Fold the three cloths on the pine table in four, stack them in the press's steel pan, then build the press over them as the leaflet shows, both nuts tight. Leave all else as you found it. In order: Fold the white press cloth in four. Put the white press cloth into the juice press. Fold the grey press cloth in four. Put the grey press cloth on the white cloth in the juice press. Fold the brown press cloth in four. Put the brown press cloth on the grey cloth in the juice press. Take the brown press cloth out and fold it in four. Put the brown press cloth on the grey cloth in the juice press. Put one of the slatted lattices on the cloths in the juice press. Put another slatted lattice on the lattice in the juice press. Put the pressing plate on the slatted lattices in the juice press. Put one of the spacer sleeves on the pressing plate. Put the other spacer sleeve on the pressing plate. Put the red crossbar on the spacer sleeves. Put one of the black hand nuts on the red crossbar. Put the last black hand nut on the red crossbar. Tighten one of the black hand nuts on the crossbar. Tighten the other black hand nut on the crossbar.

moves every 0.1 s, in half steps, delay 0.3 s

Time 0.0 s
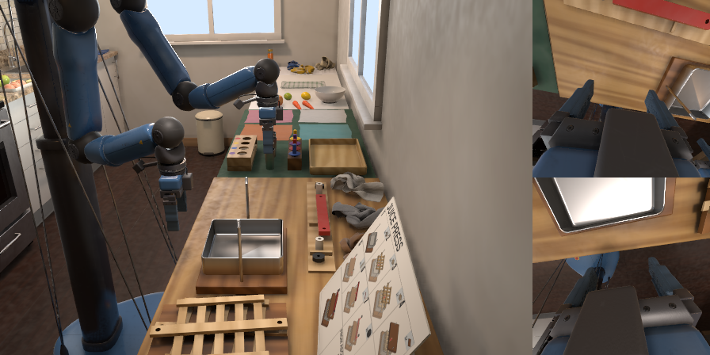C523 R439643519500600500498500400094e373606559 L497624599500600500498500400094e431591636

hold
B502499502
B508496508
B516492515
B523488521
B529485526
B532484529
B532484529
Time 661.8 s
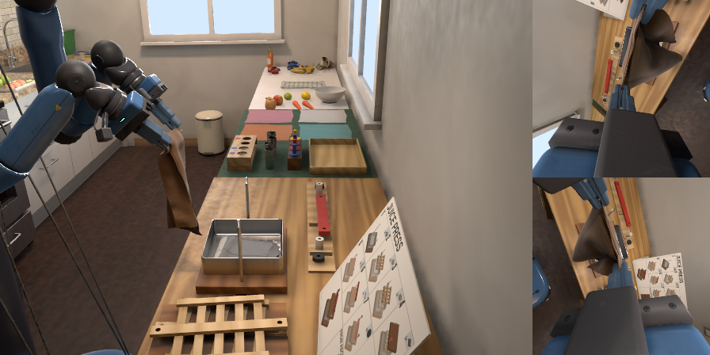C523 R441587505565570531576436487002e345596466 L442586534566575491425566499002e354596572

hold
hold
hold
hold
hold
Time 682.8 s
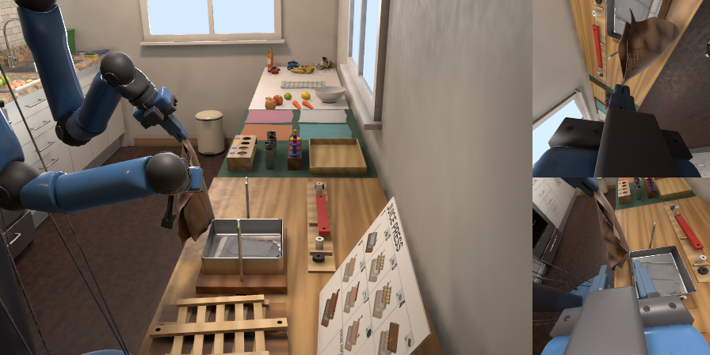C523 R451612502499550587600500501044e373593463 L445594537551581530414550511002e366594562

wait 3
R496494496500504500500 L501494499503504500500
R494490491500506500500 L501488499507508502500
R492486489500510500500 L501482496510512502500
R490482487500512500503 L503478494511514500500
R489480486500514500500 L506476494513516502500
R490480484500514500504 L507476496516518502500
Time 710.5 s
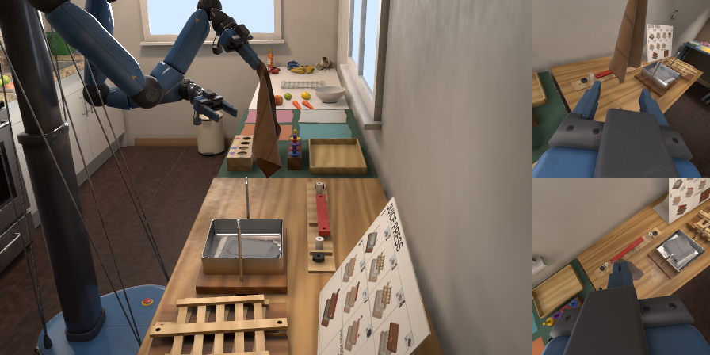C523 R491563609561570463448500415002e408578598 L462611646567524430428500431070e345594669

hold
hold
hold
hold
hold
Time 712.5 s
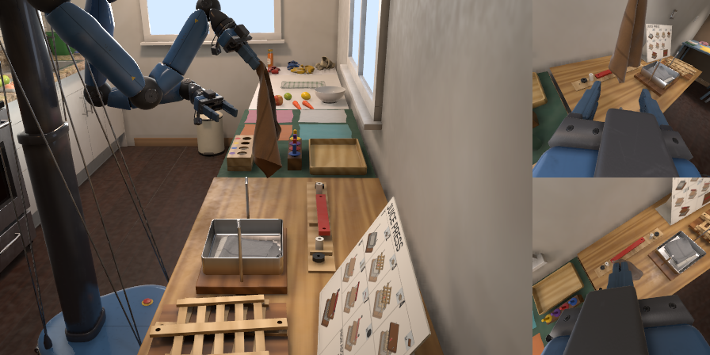C523 R491564609563569465453499412002e407579597 L462612647566524429427500432070e346594669

R496500496496470499500 L504500516501510501500
R494500494496468499500 L505500514500510500500
R494498494496468501500 L505500514500508500500
R494498497496470501500 L505500514503508500500
R496500496494470500500 L505500514501510501500
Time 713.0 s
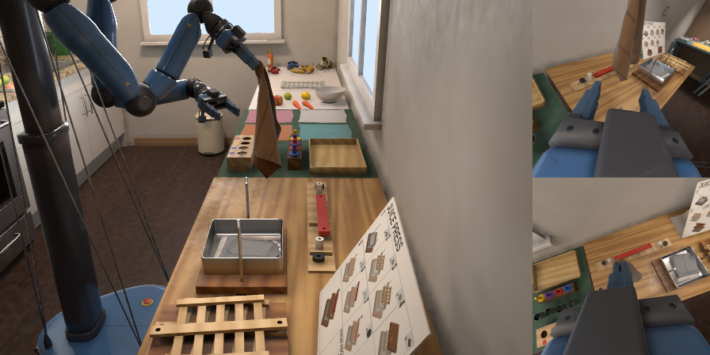C523 R490563607571568482480495402002e403584590 L463612651559525423421500439070e354595670

R496500496494470500500 L507500513501510501500
R493500496496470501500 L507500513500508500500
R493500496496468501500 L505502511500508500500
R493500496494468500500 L506502509501510501500
R493498496496470499500 L507500507501510501500
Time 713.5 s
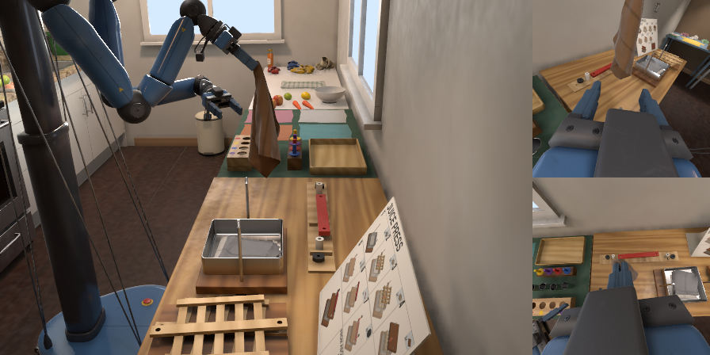C523 R489563606574568498506490401002e401586585 L465612655553526419416500445070e360596672

R493500496497470500500 L507500507501508499500
R493500496496470501500 L507500507501508499500
R492500497494470500500 L507500504501508501500
R492500497494470500500 L507502504501508501500
R490500496497470500500 L506502503501510501500
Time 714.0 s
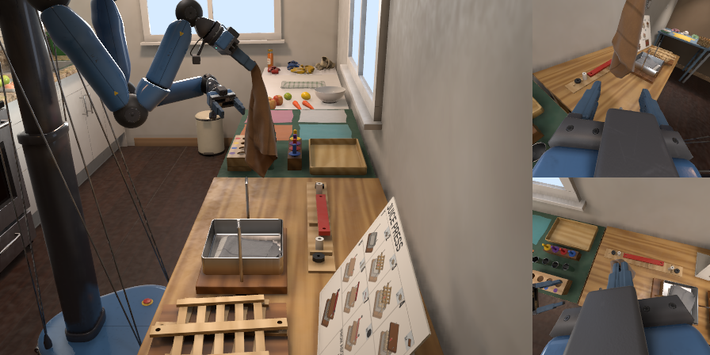C523 R487563605571568519538486409002e400587578 L467612658545527415412501453070e368596675

R490498496499470499500 L507500502500510500500
R493498496499470496500 L507500499500510500500
R493498496500470492500 L507502499500512500503
R492500497502470493500 L507502499500512500500
R490500498502470493500 L507502499500512500500
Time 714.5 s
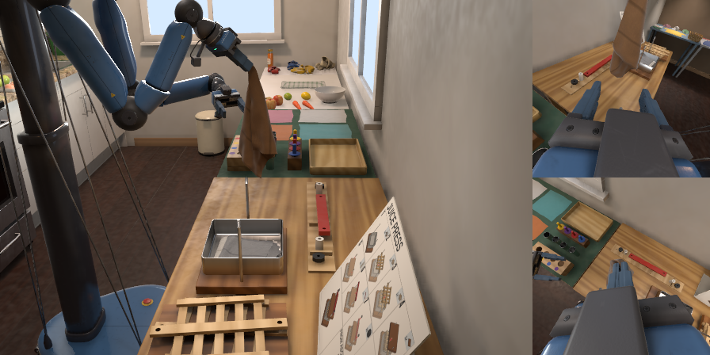C523 R485563604564569534560483422002e401588574 L469613658538527412408500461070e374596678

R490500498502470493500 L508502500500512500500
R489500497502470493500 L508504500501512501500
R490500496502470493500 L508504500501512501500
R490500496503470492500 L507502499500512500500
R490500496502470490500 L508504500500510500500
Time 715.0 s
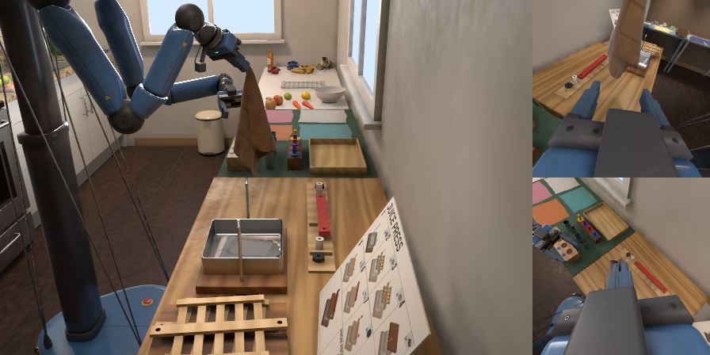C523 R482563603556564552578478442002e400588569 L471613658528527408404500471073e381594681

R489500497500470492500 L508504500500510500503
R489500497502470493500 L508504500500512500500
R489500497502470493500 L510504499500512500500
R489500497502470493500 L511504500501512499500
R487500496502470493500 L511504500501512499504
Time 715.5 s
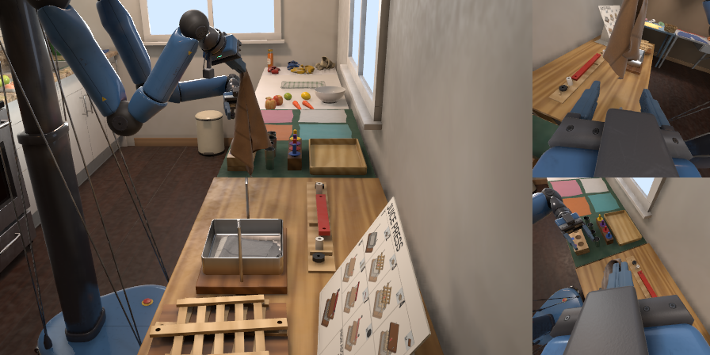C523 R479563602544559568590472466002e400588565 L473615658517527405402500482073e389592684

R487502496502470493500 L511504500500510500500
R486502494500470492500 L510504499500510500500
R487500496500470492500 L510506499501512501500
R487500496502472493500 L510506502501512501500
R489502494502474493500 L510504502500510500500
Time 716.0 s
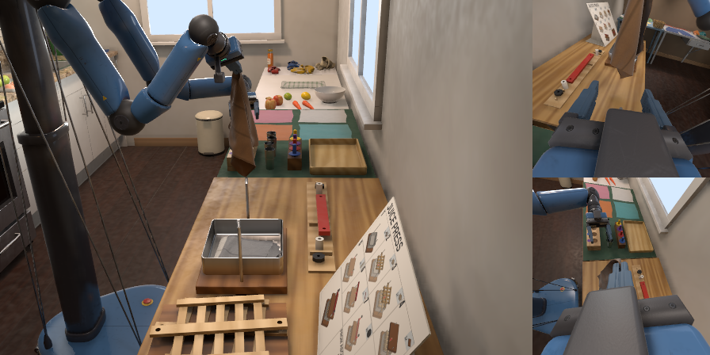C523 R476564601525555580594465495002e404586561 L477616658506527404400500494078e400588687

R490502496500476494500 L508504500500508500500
R493502498501482496500 L507502499500506500500
R494502500501488496500 L504502499500506500500
hold
hold
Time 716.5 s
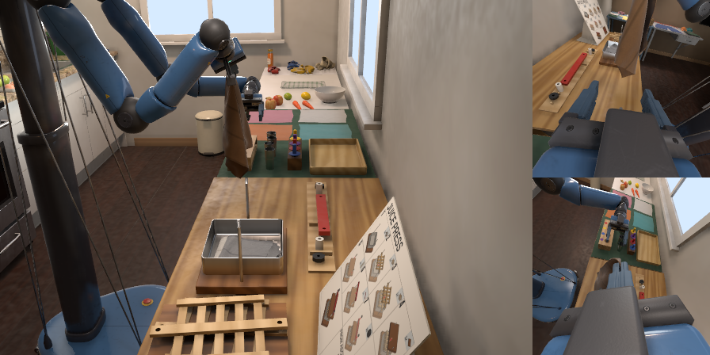C523 R473564600508553584589459518002e408584559 L479618658496527404400500504078e408583689

hold
hold
hold
hold
hold
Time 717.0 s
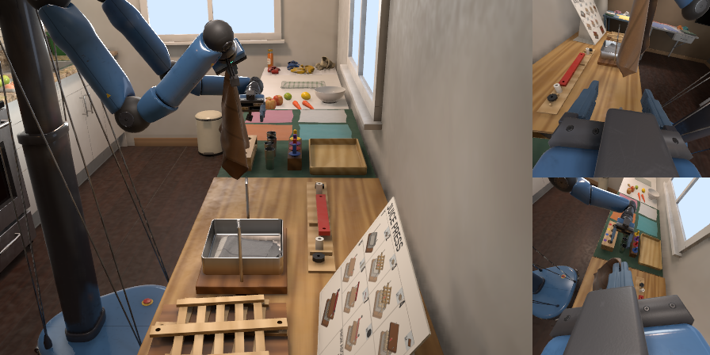C523 R472565600506553585588457521002e408584559 L480618658494527404400500506078e410583689

hold
hold
hold
hold
hold
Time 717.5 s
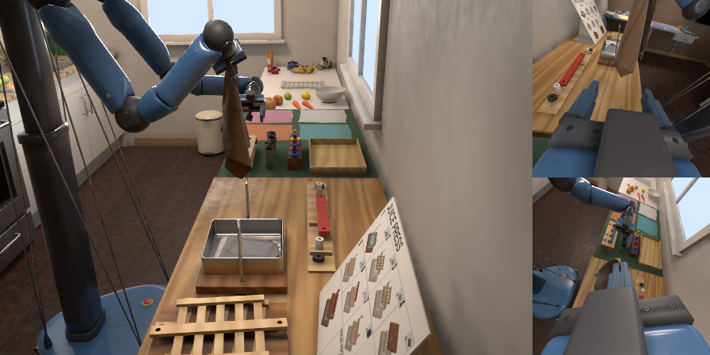C523 R473565600506553585588457521002e408584559 L480618658494527404400500506078e410583689

hold
hold
hold
hold
hold
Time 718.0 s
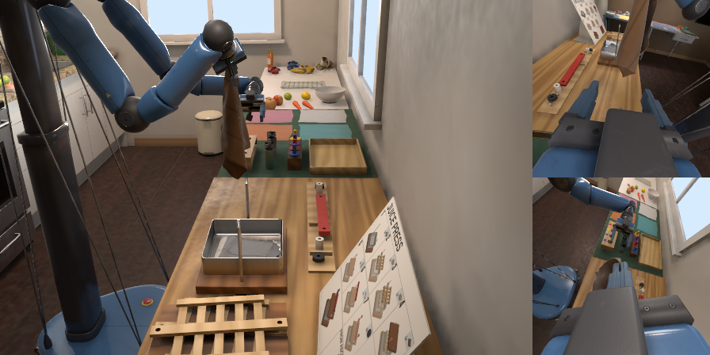C523 R473565600506553585588457521002e408584559 L480618658494527404400500506078e410583689

hold
hold
hold
hold
hold
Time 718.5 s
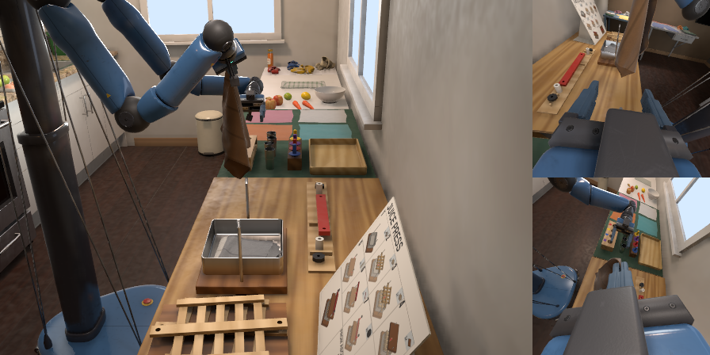C523 R472565600506553585588457521002e408584559 L480618658494527404400500506078e410583689

hold
hold
hold
hold
hold
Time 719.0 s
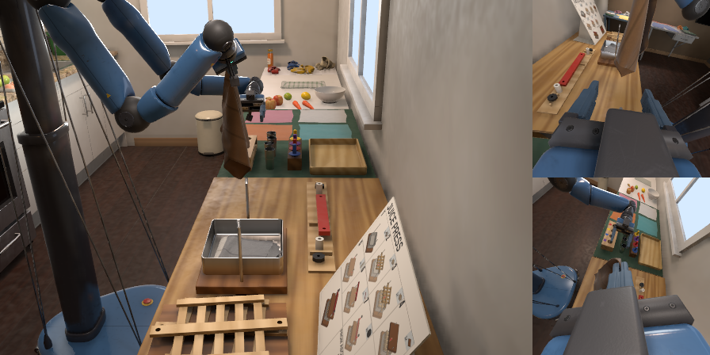C523 R472565600506553585588457521002e408584559 L480618658494527404400500506078e410583689

hold
hold
hold
hold
hold
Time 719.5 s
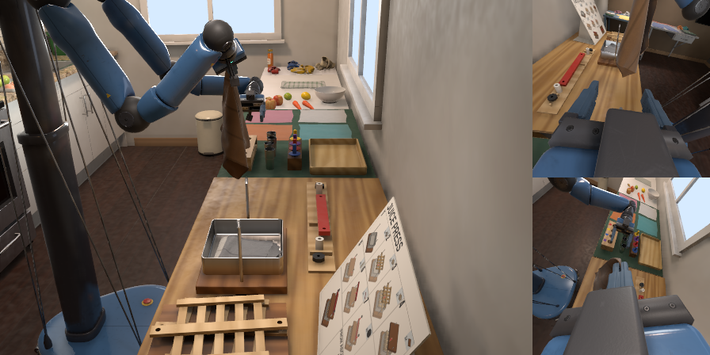C523 R472565600506553585588457521002e408584559 L480618658494527404400500506078e410583689

hold
hold
hold
hold
hold
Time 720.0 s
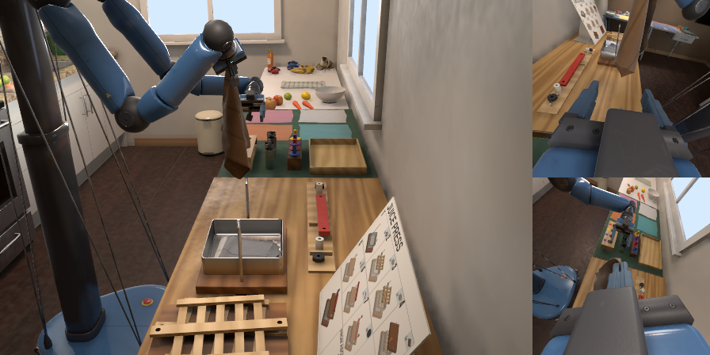C523 R472565600506553585588457521002e408584559 L480618658494527404400500506078e410583689

hold
L493498493500498500500
L485498481500496500493
L476498473499494499500
L472498468499492499486
L469498466497490500500
